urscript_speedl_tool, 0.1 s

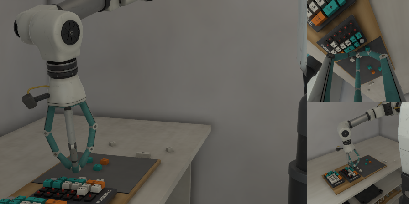R -164 335 991, 7 98 17, -21 -15 97, 14, tips 0 -14 199, 11 7 199, -13 7 199. Base. Camera 399, 0 20 98, 100 -1 0

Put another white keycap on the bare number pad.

speedl(in_tool([0.016, -0.160, -0.018, -0.13, -0.16, -0.13]), a=5)
rq_move(255)
set_thumb([0.000, 0.000, 0.000])
set_index([0.000, 0.000, 0.000])
set_middle([0.000, 0.000, 0.000])
set_base([0.000, 0.000, 0.00])
